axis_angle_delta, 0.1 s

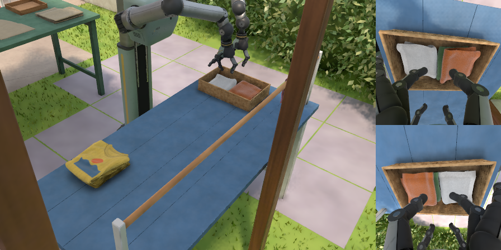R 566 29 956, 8 8 -99, -100 1 -8, 45, tips 0 -32 145, 23 102 129, 0 30 147, -23 102 129. L 566 159 946, 7 -8 -99, 100 1 7, 44, tips 0 32 145, 23 -102 129, 0 -30 147, -23 -102 129. Base. Camera 1421 -1524 1908, -46 65 -61, 80 60 3

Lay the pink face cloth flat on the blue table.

right position: 0.0 -1.3 2.4; rotation: -0.30 -0.95 0.00 1.5; gripper: 4.6; thumb: 0.0 0.0 0.0; index: 0.0 0.0 0.0; middle: 0.0 0.1 0.0; ring: 0.0 0.0 0.0
left position: 0.1 0.2 2.4; rotation: 0.35 -0.94 0.00 1.5; gripper: 4.4; thumb: 0.0 0.0 0.0; index: 0.0 0.0 0.0; middle: 0.0 0.0 0.0; ring: 0.0 0.0 0.0
base: 0.0 0.0 0.0
